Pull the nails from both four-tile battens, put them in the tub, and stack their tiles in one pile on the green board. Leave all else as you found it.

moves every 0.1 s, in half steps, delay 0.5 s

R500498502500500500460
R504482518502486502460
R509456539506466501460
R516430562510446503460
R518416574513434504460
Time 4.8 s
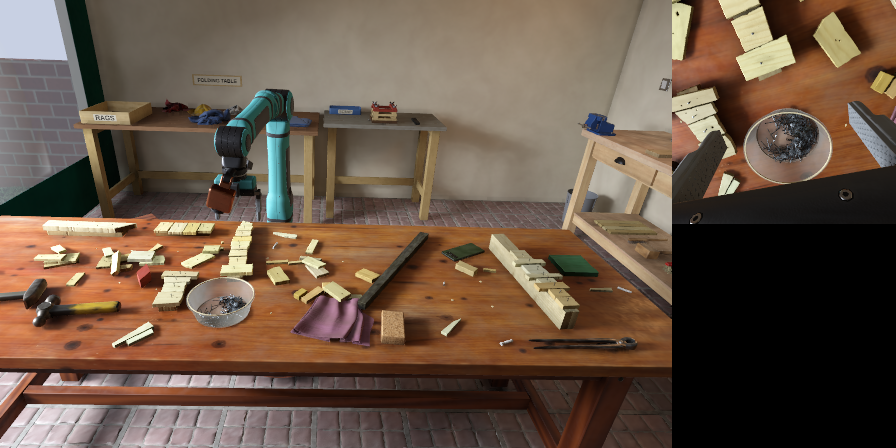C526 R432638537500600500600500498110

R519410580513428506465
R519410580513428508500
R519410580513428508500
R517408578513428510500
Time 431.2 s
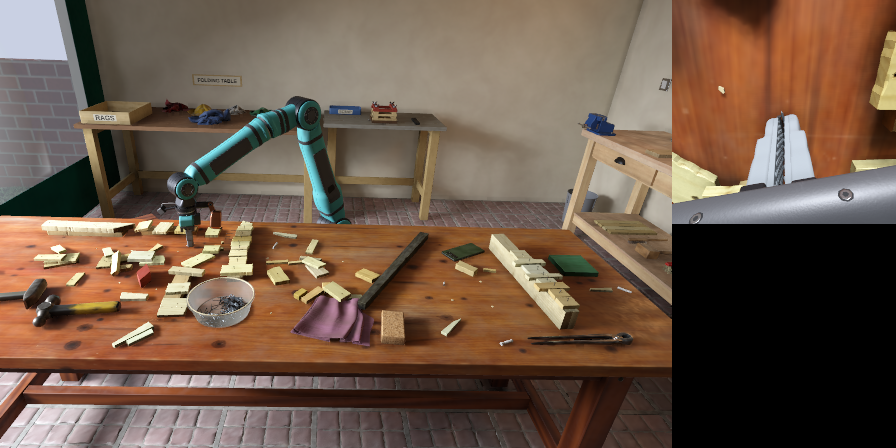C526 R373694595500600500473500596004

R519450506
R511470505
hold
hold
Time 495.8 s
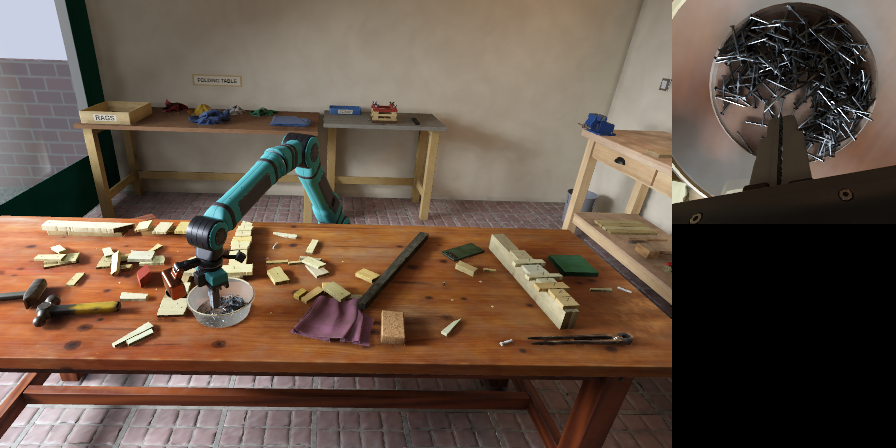C526 R420689499500600500563500422001

hold
hold
hold
hold
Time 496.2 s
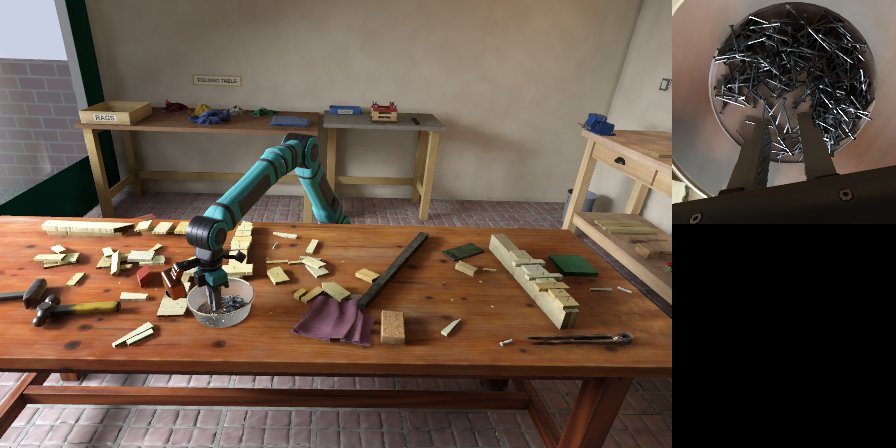C526 R420689498500600500563500422025

hold
hold
hold
hold
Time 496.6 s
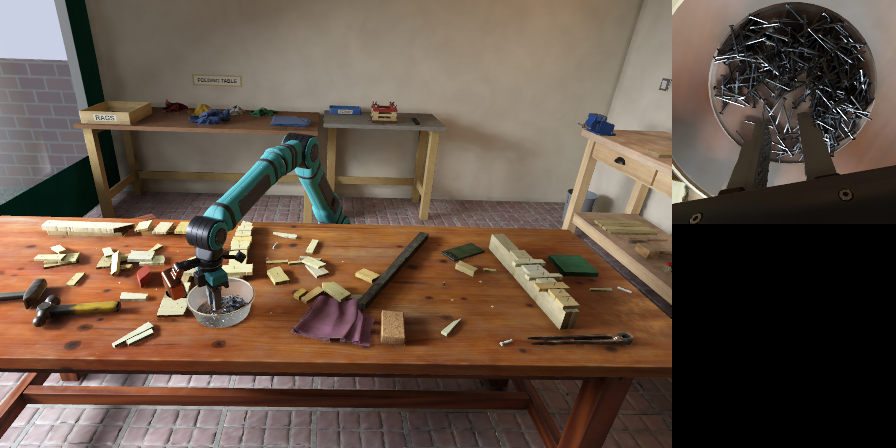C526 R420689498500600500563500422025

hold
hold
hold
hold
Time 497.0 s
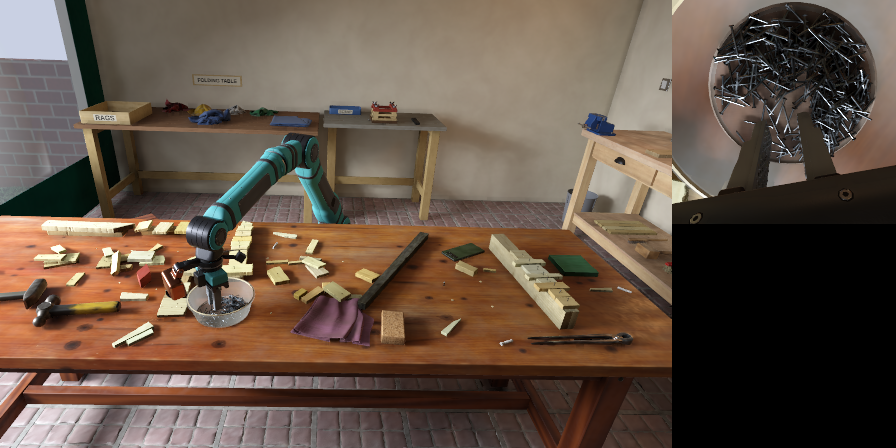C526 R420689498500600500563500422025

R500454512498502500500
R498416527498504500500
R492396558498510500500
R488410588500516500500
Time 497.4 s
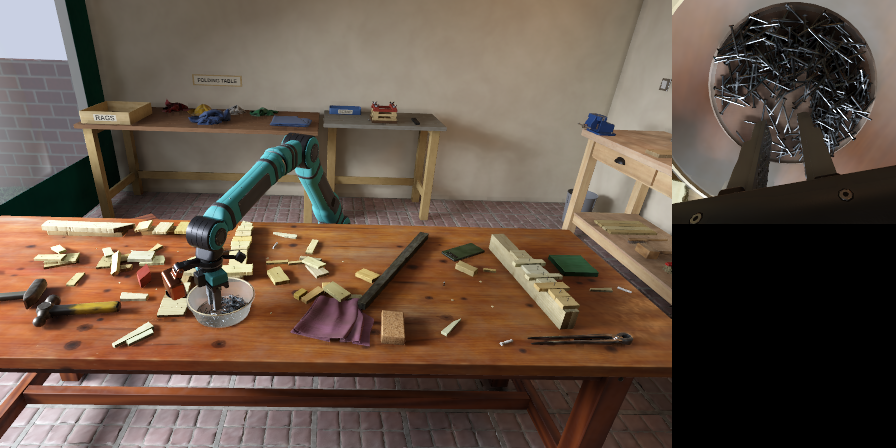C526 R420689498500600500563500422025

R480442620500522500500
R477466644500526500500
R475482661500528500500
R472490669500530500500
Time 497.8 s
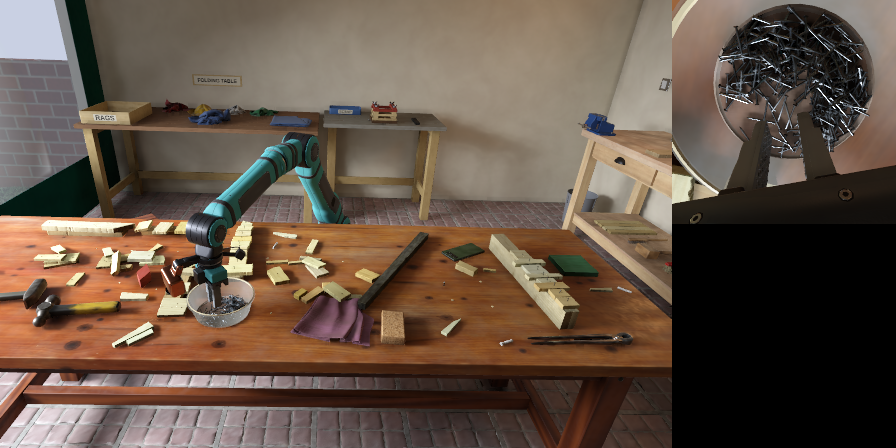C526 R419685499500600500562500422025

R473494673502530500500
R473496675502530500500
R473498675502530500500
R473498675500532500497
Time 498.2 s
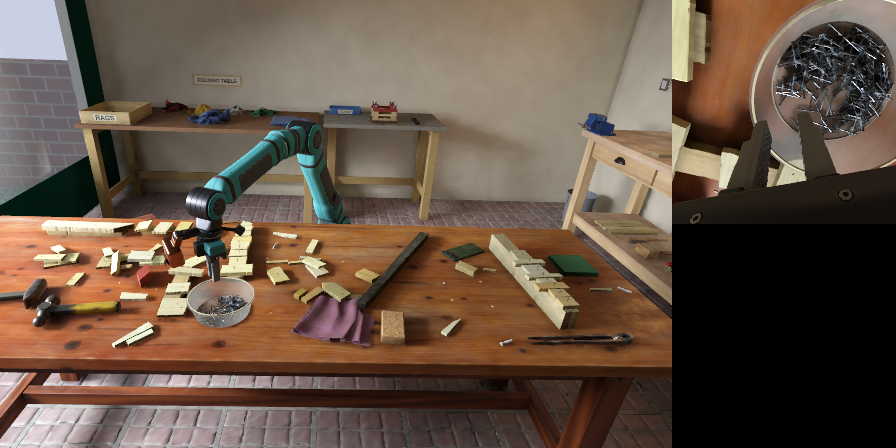C526 R416673518500600499553499415025

R471498675500532502500
R473498675500532502500
R473498675502530502500
R473498675502530500500
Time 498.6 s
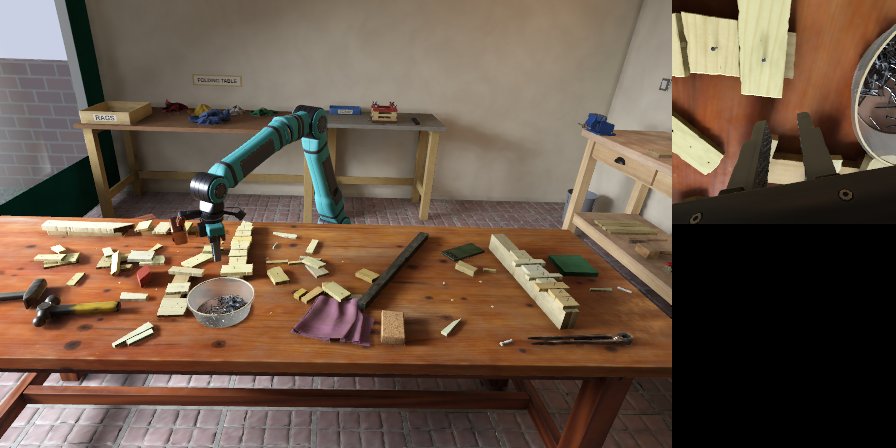C526 R412673541501600499540499408025

R471498675502530500500
R473500671502530500500
R473506661502528502500
R477512646502524502500
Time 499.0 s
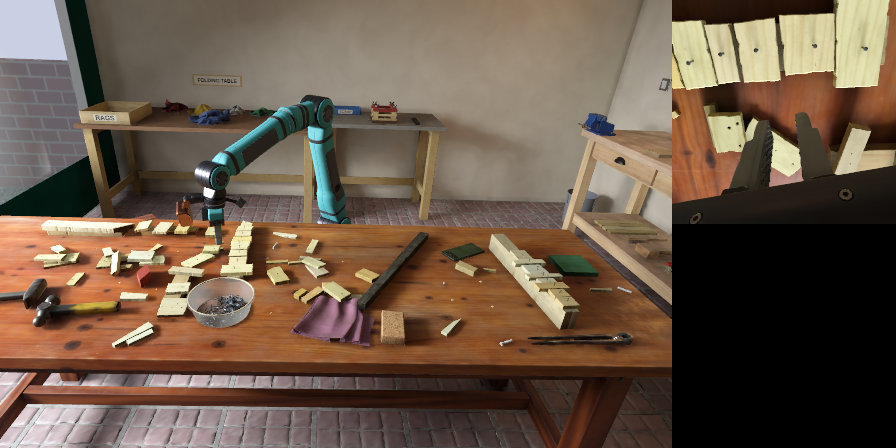C526 R407673568500600499524499403022

R482522620502518502500
R486530591500512500500
R492532558500508500500
R495530535
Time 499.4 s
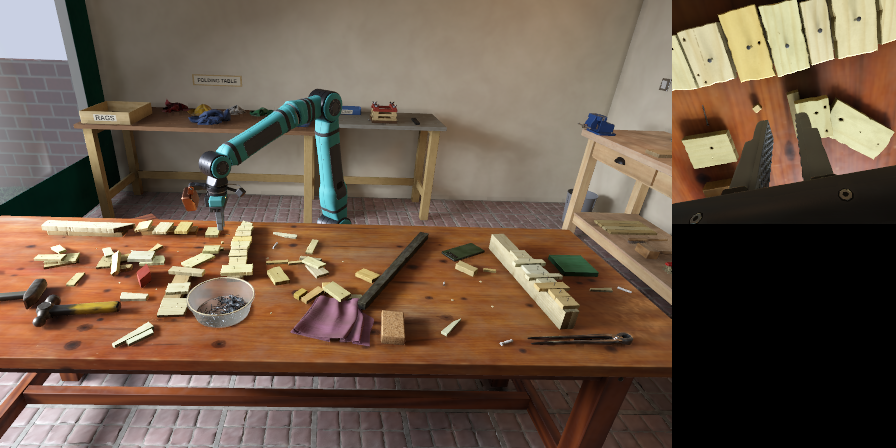C526 R403673595501600499508499400022

R498518518
hold
R501502504
hold
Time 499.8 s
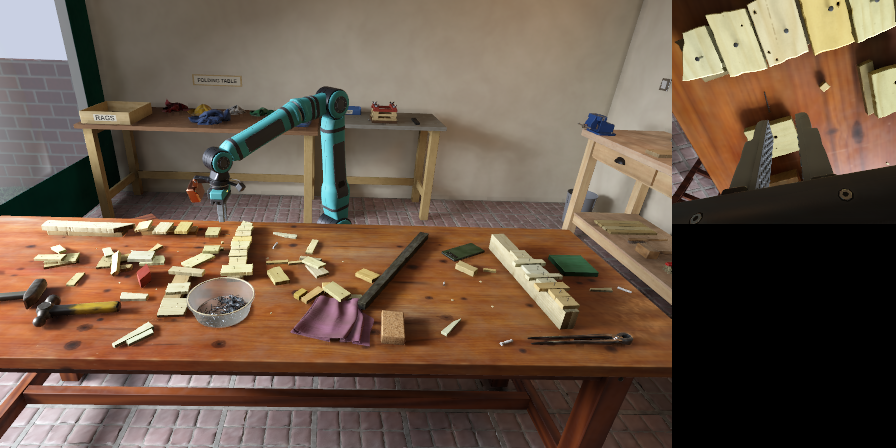C526 R399676615500600499496499400022

hold
hold
hold
hold
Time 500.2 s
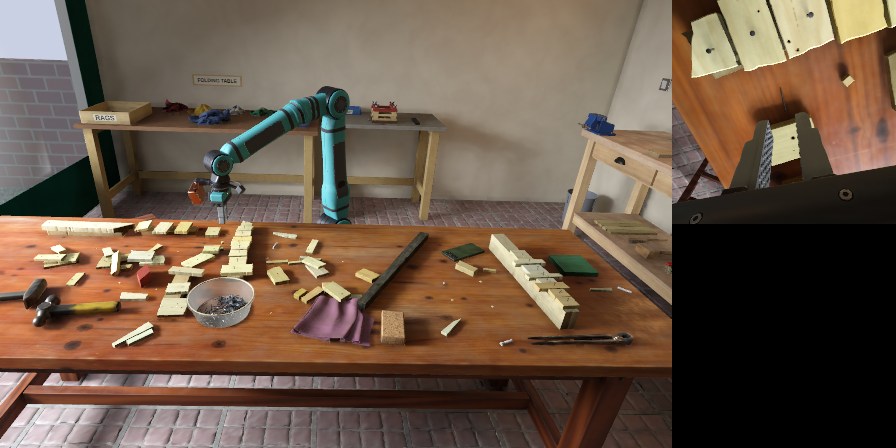C526 R399680619501600499494499400022

hold
hold
hold
hold
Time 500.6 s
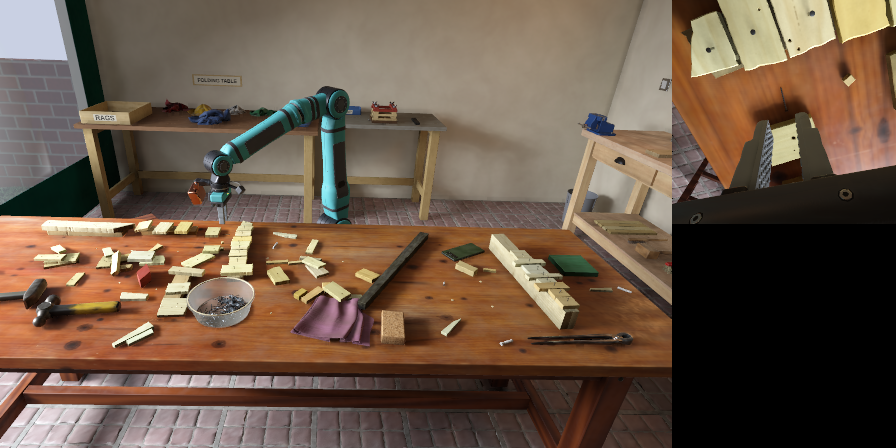C526 R398681619500600499494499400022

hold
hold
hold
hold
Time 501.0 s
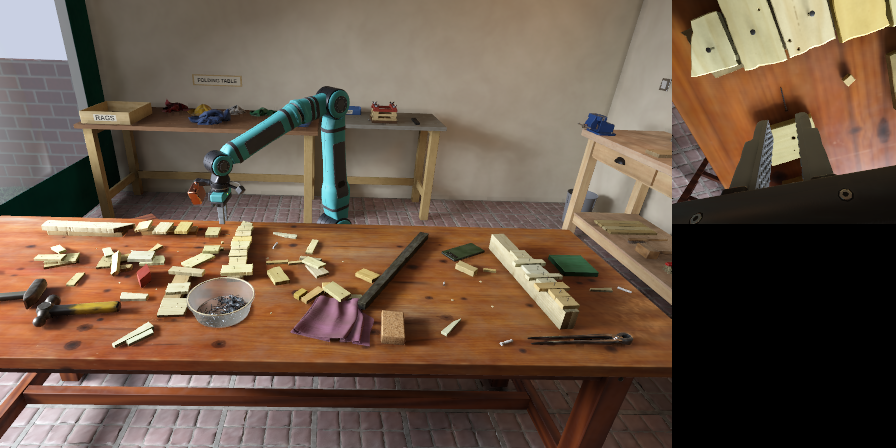C526 R398681619500600499494500400022

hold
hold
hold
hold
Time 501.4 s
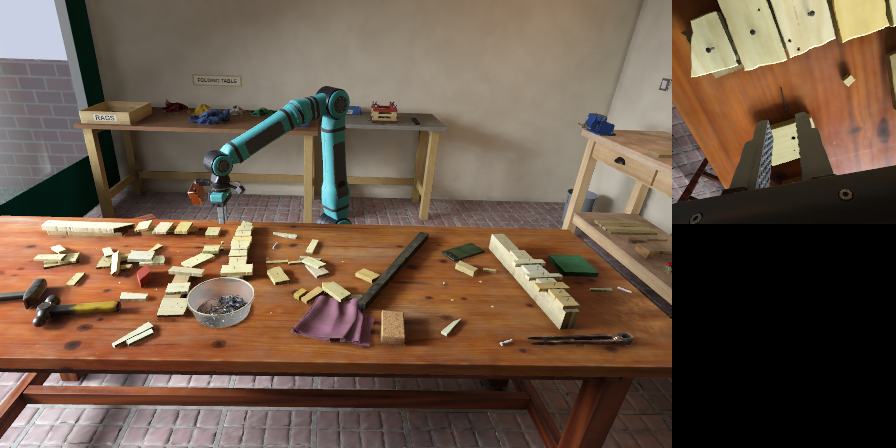C526 R398681619500600499494500400022

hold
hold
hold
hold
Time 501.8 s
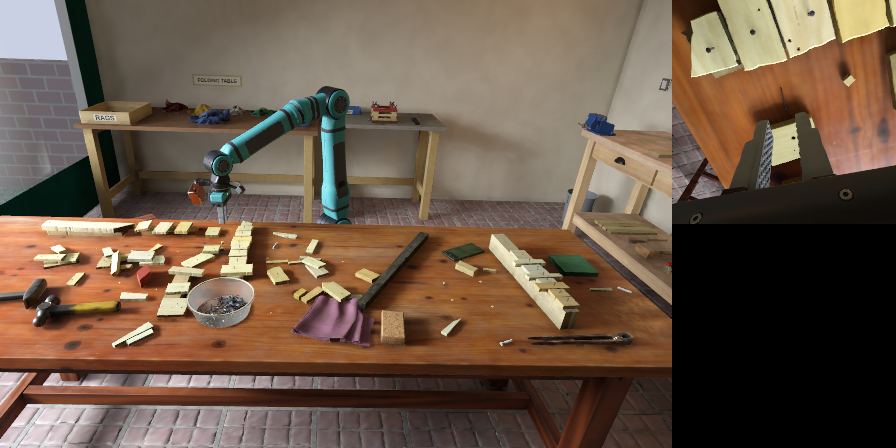C526 R398681619500600499494499400022

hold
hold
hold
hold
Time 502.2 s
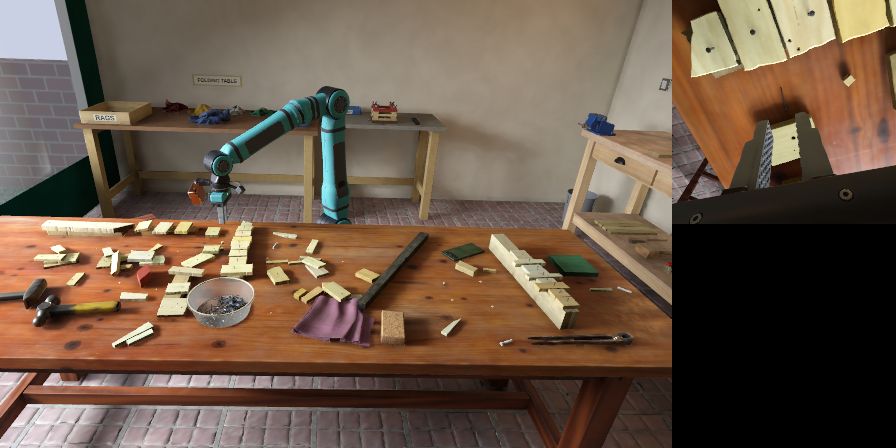C526 R398681619500600499494499400022

R506518501
R510538501502498502500
R512550500
R508548501
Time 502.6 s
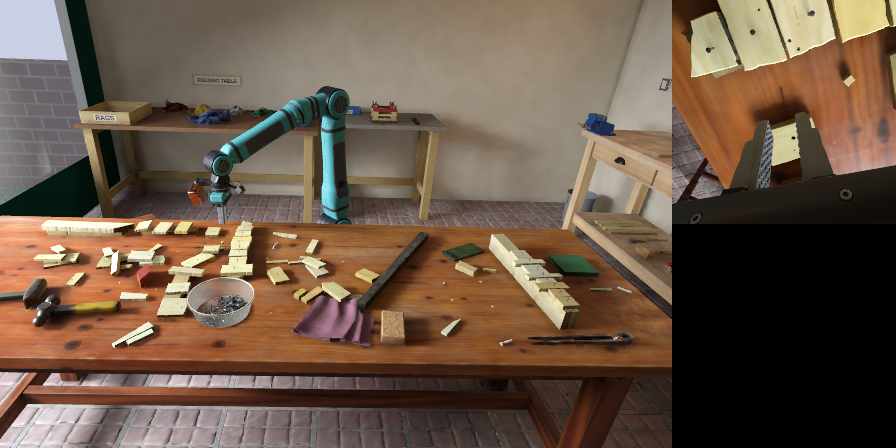C526 R398681619500600499494499400022

R504544501
R502540502
R502536502
R502528502
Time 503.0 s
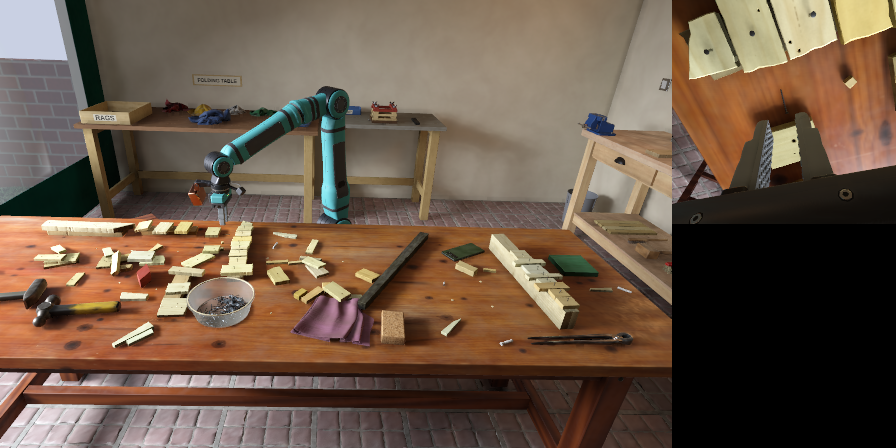C526 R399684619500600500495500400022

R502516502
hold
hold
R502502502500500500496
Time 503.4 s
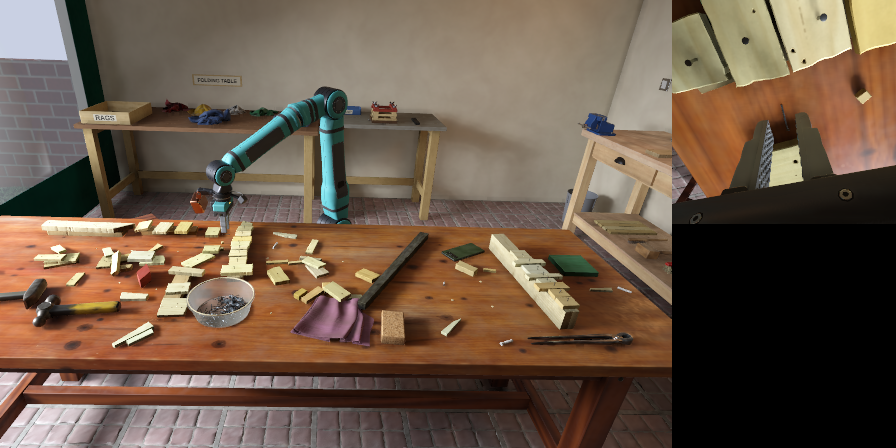C526 R400690619500600501495501400022

hold
R502500502500500500496
hold
R503500504500500500496
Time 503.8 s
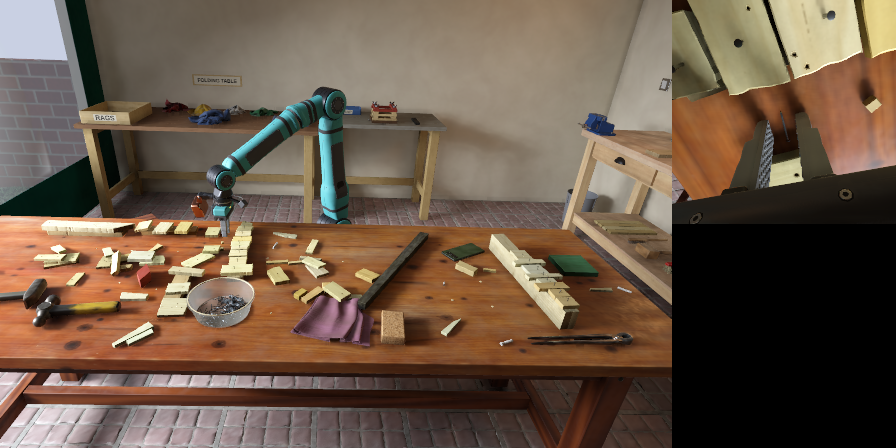C526 R400694619500600500495500400022

hold
R501500504500500500497
hold
R500500502500500500497
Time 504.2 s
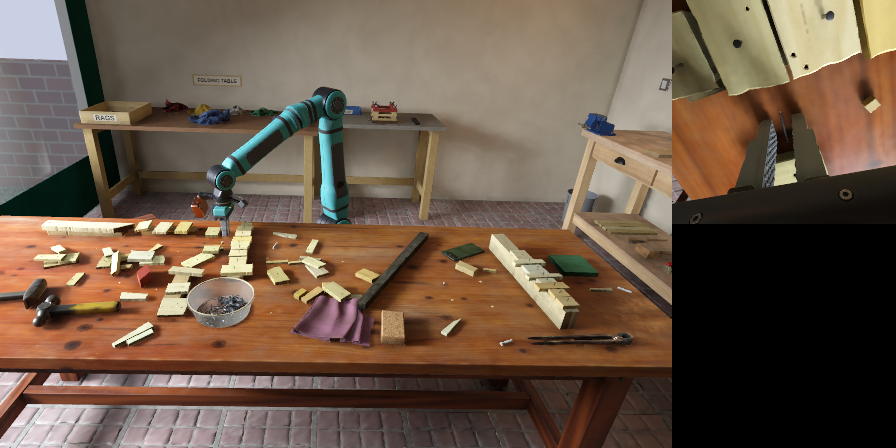C526 R400694619500600500495500400015

hold
R502500502500500500497
hold
hold
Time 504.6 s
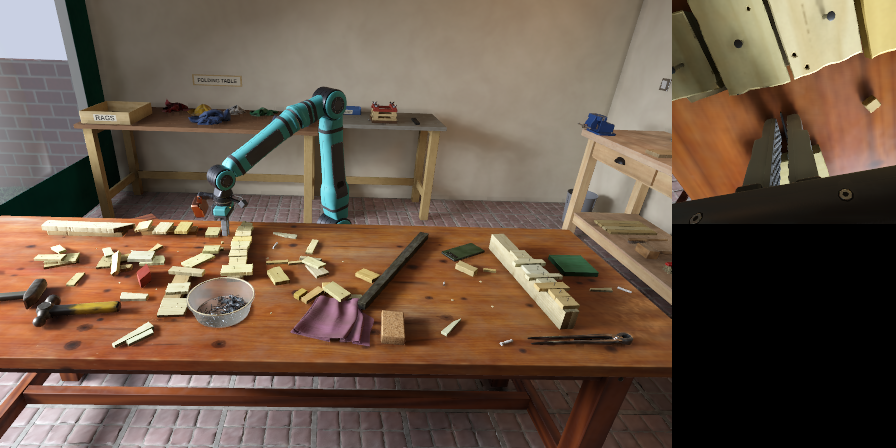C526 R400694619500600500495500400008

hold
hold
hold
hold
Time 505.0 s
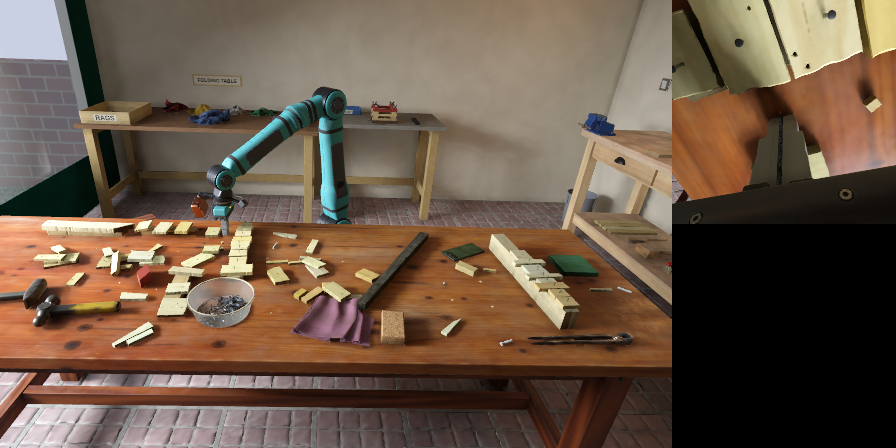C526 R400694619500600500495500400001

hold
hold
hold
R502484502
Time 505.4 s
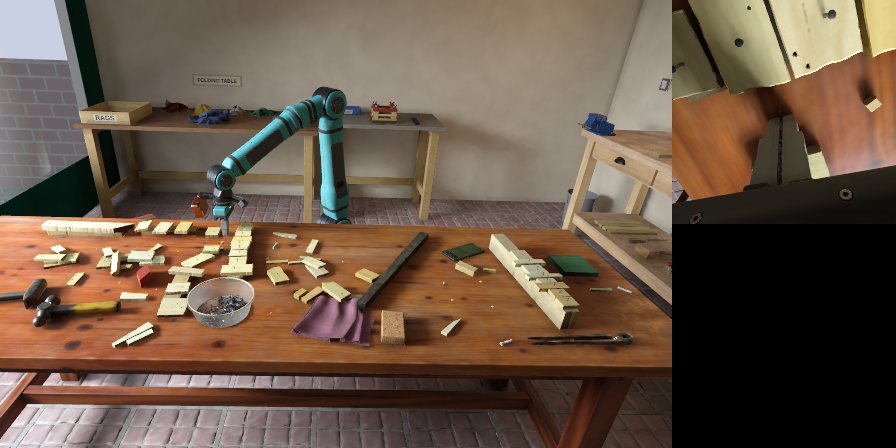C526 R400694619500600500495500400001

R502468500
R502444500
R502426500
R502416502
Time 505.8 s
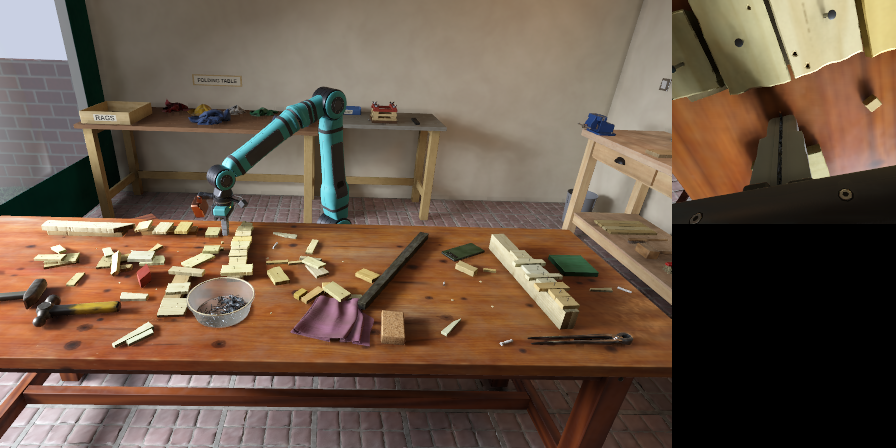C526 R400694619500600500495500400001

R502416502
R502430502
R500448502
hold
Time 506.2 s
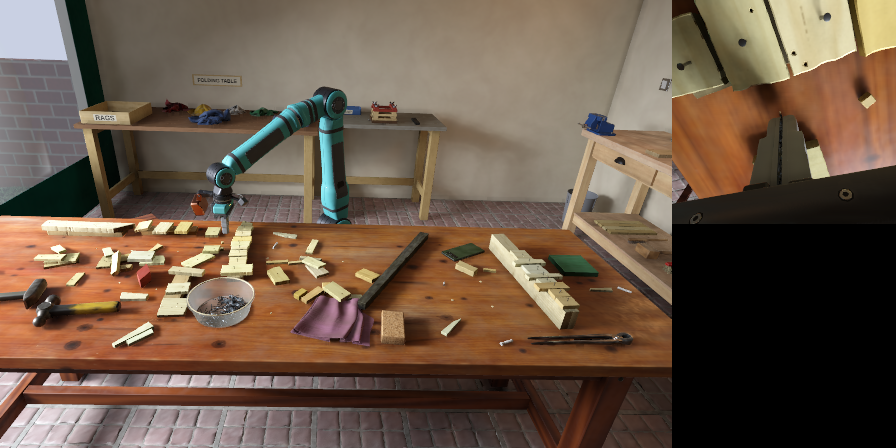C526 R400689619500600500495500400001

R502484502
hold
hold
hold
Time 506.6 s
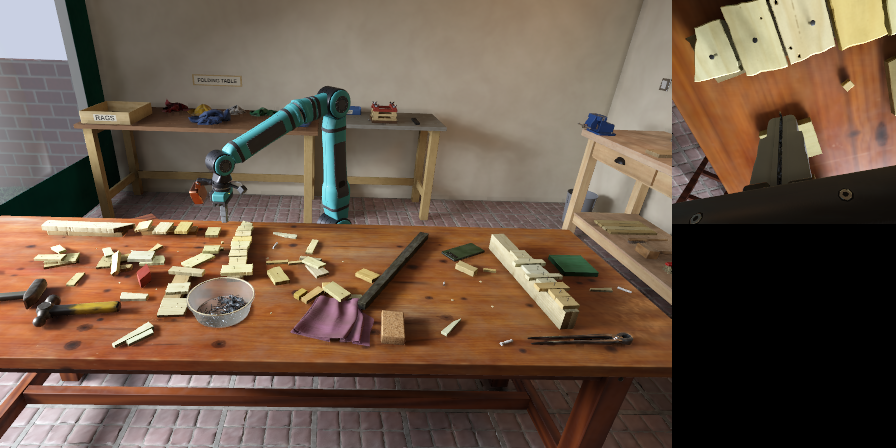C526 R400679619500600500495500400001

hold
hold
hold
hold
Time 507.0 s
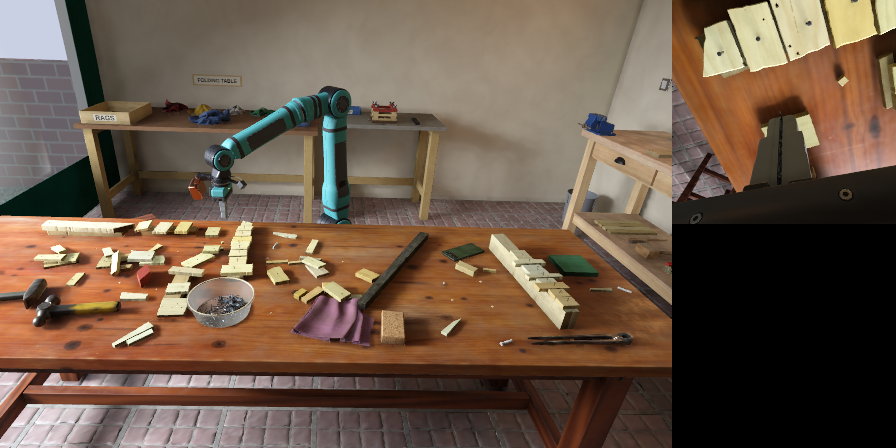C526 R400675619500600500495500400001

hold
hold
hold
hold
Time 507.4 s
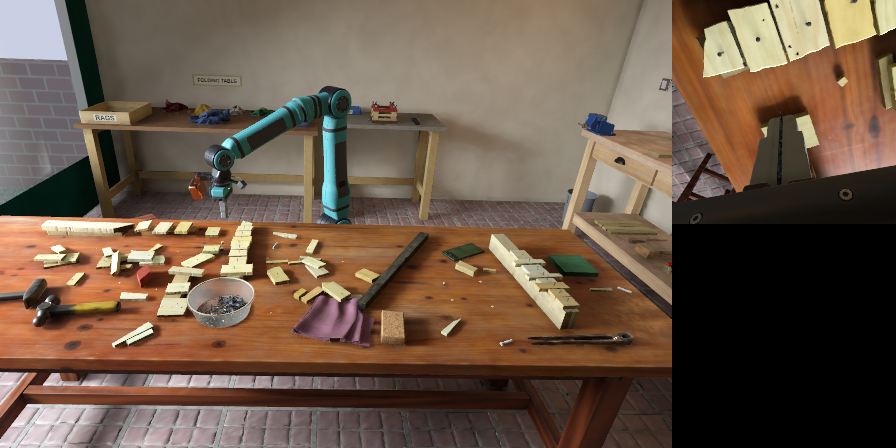C526 R400675619500600500495500400001

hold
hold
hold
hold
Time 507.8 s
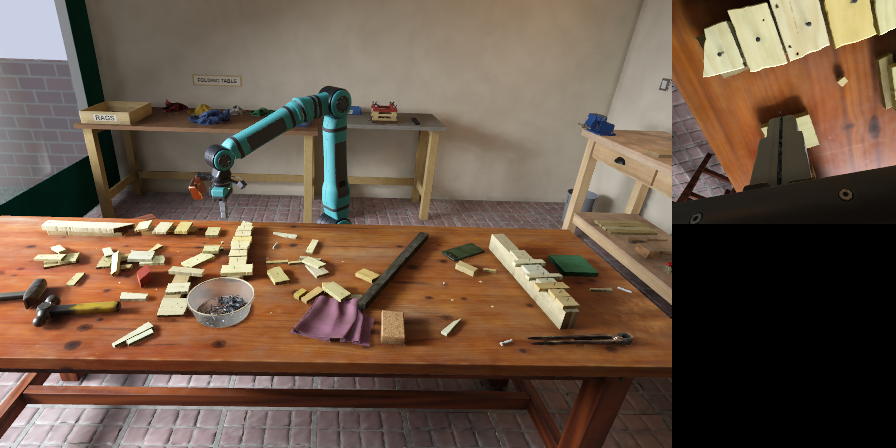C526 R400675619500600500495500400001

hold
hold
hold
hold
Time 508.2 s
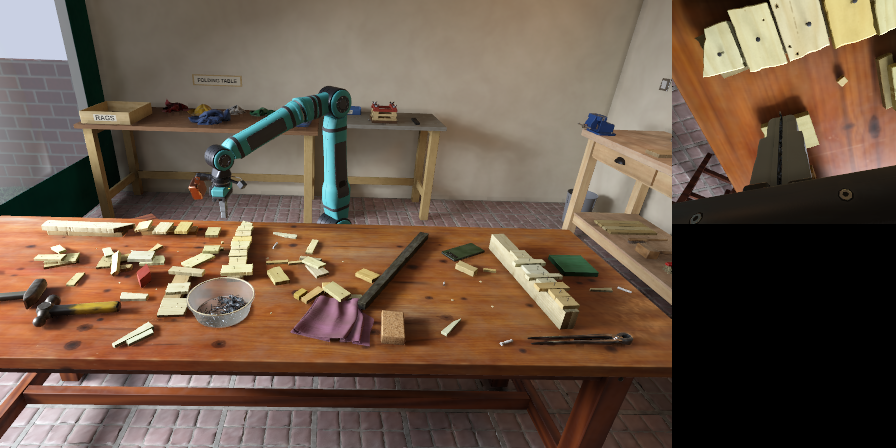C526 R400675619500600500495500400001

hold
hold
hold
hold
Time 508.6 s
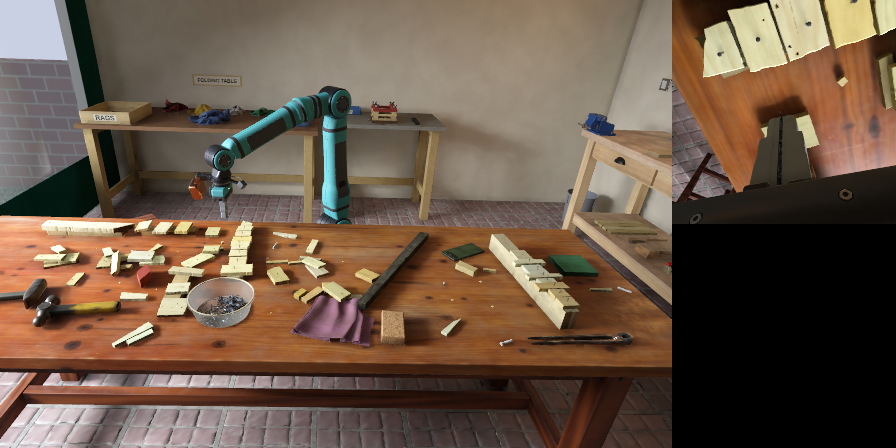C526 R400675619500600500495500400001

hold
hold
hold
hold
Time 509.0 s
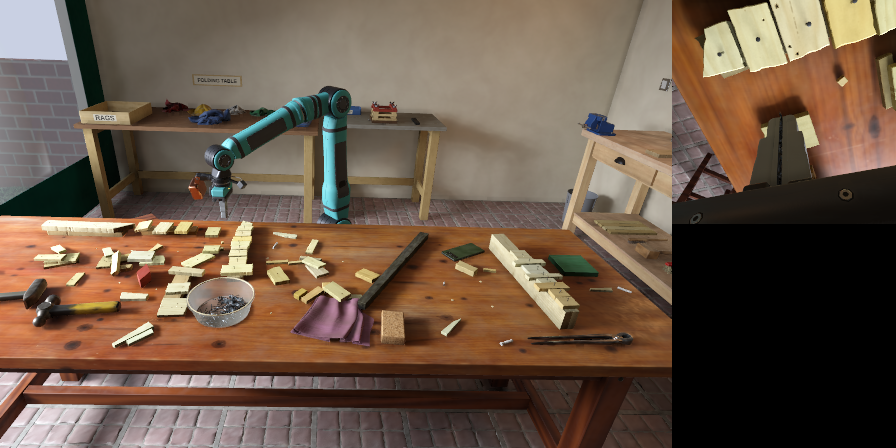C526 R400675619500600500495500400001

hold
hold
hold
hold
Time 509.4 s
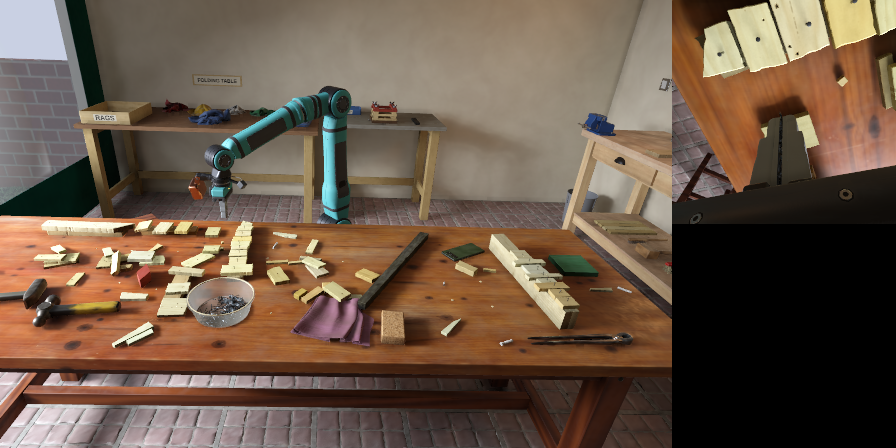C526 R400675619500600500495500400001

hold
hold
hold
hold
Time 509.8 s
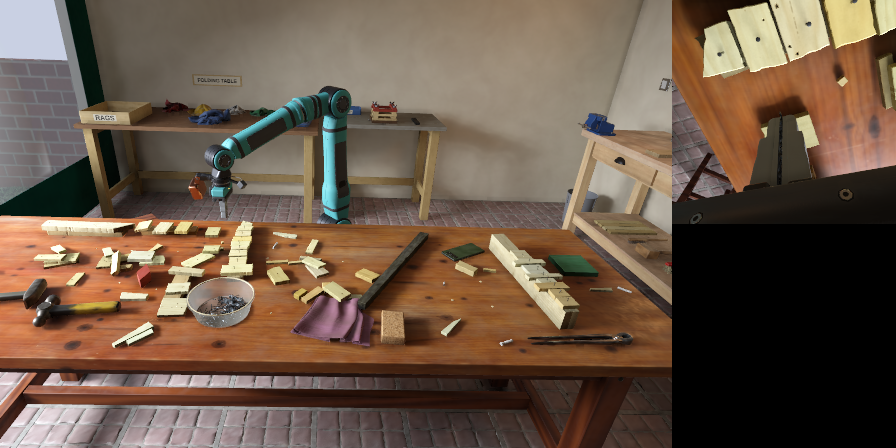C526 R400675619500600500495500400001

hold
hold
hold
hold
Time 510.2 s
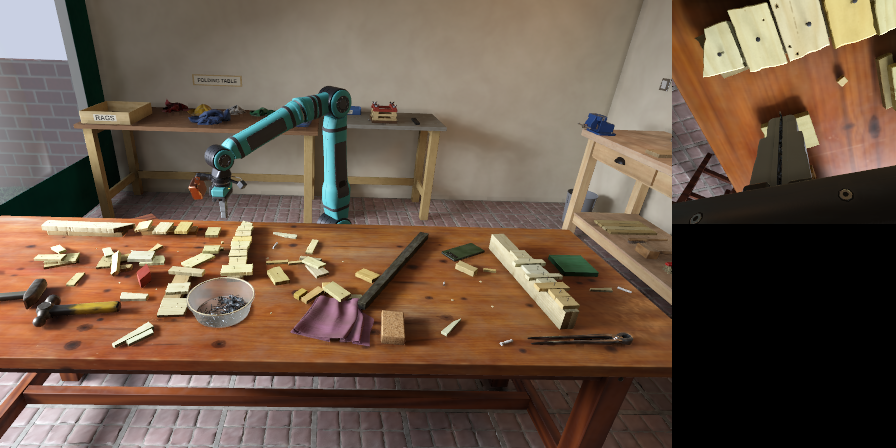C526 R400675619500600500495500400001

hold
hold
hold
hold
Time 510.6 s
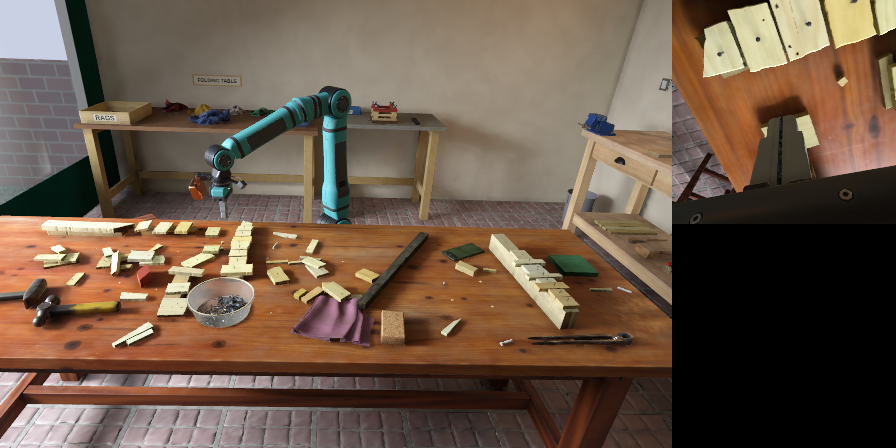C526 R400675619500600500495500400001

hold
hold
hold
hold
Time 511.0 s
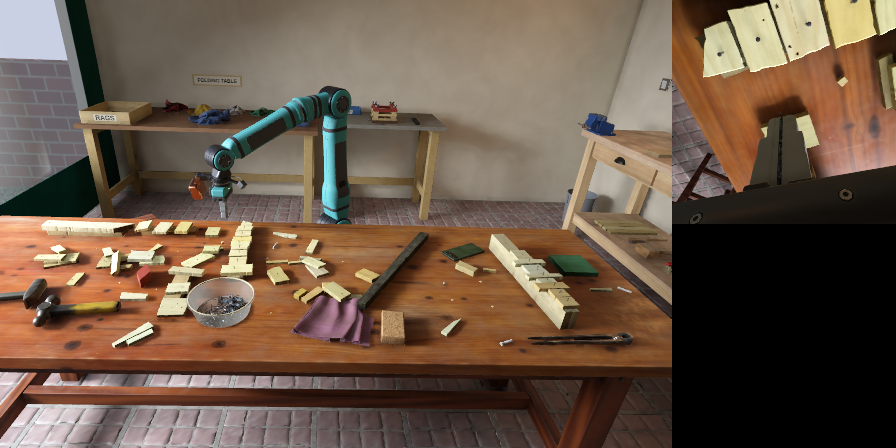C526 R400675619500600500495500400001

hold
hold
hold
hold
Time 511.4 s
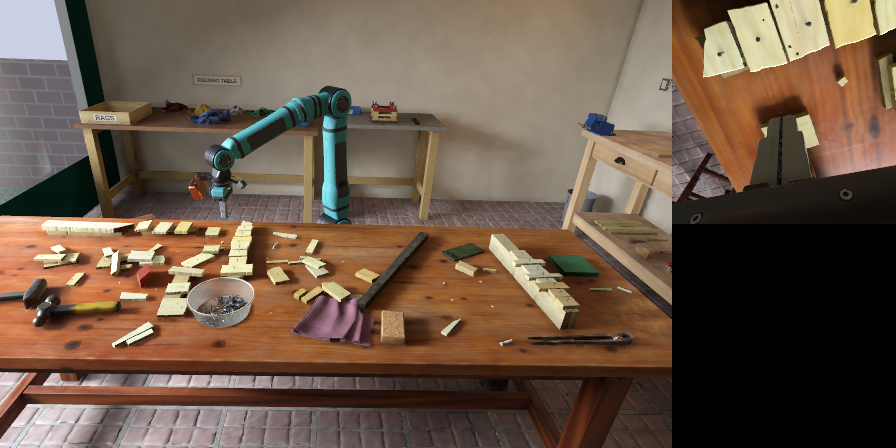C526 R400675619500600500495500400001

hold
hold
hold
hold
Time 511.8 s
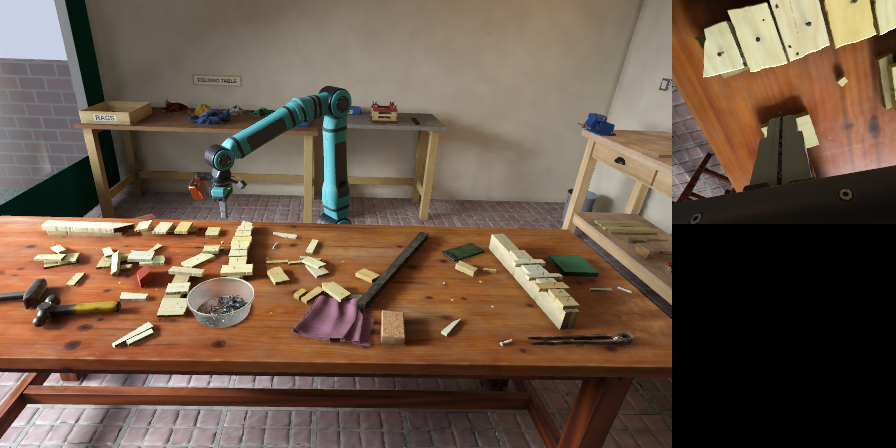C526 R400675619500600500495500400001

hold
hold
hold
R507488459500492502500
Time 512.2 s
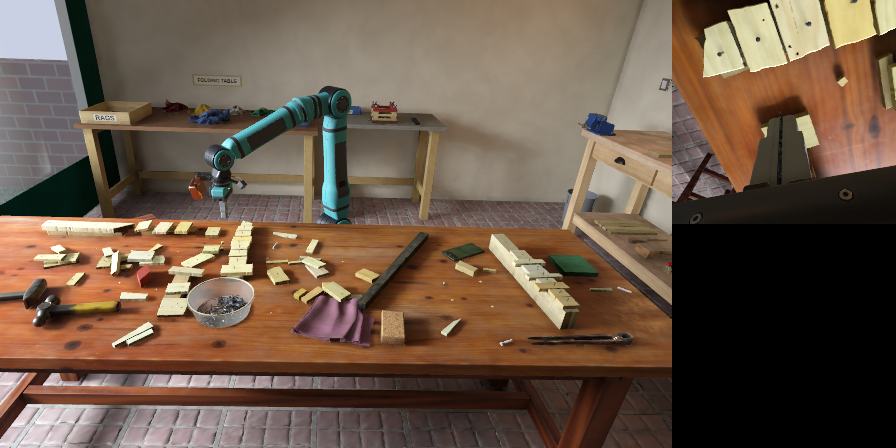C526 R400675619500600500495500400001

R515480415500482502500
R521480370500472500500
R526486349500466500500
R527492339500464500500
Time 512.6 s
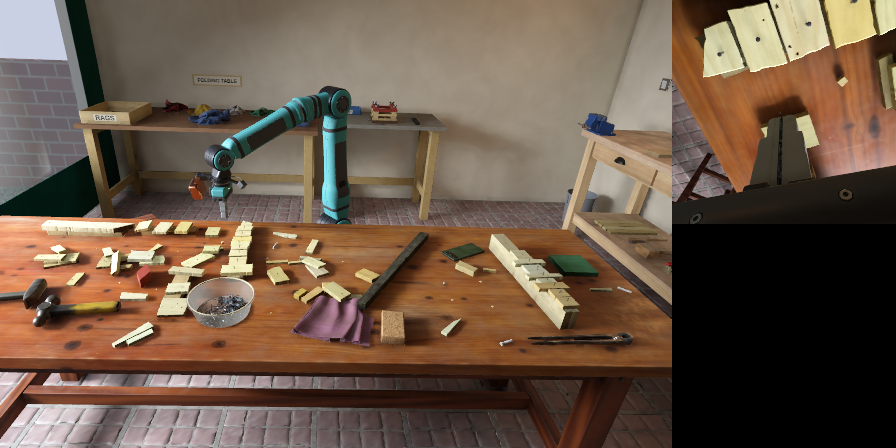C526 R400675619500600500495500400001

R528496335500462500500
R530498331500462500500
R529498329498462498500
R529498329498462498500
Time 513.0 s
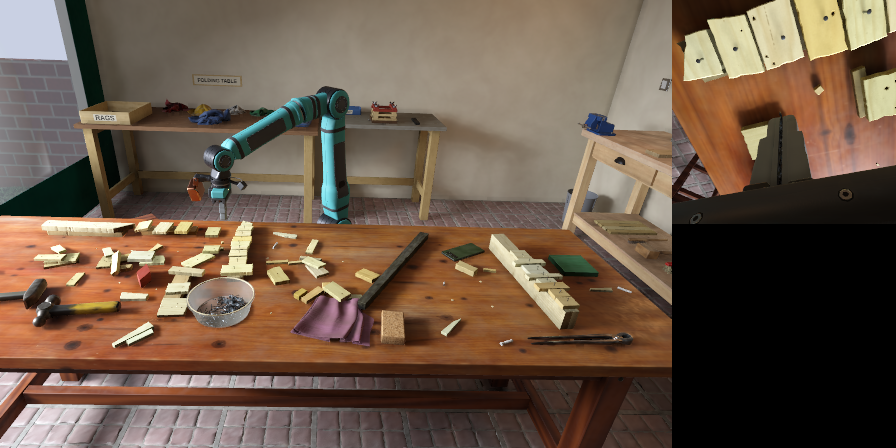C526 R401673609499600500502500400001

R530498331498462498500
R530498331498462500500
R529500329498462500500
R529498329500462500500
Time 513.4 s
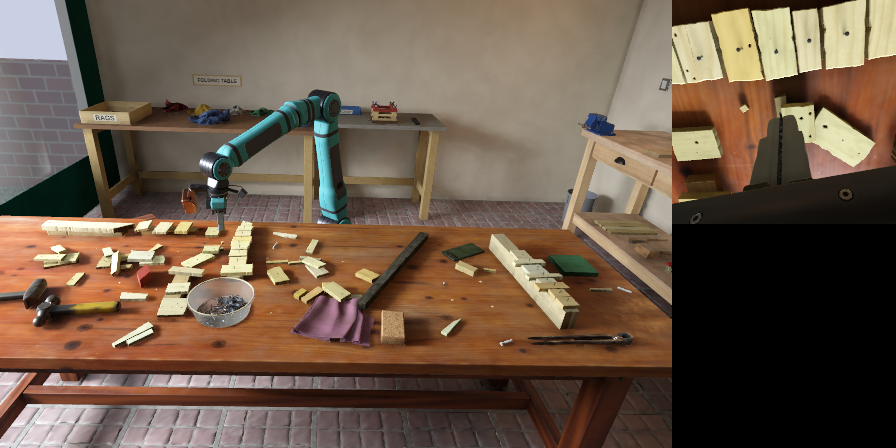C526 R405673584499600501522501402001

R529500329500462500500
R527498329500462500500
R528502333498462498500
R527512341498466498500
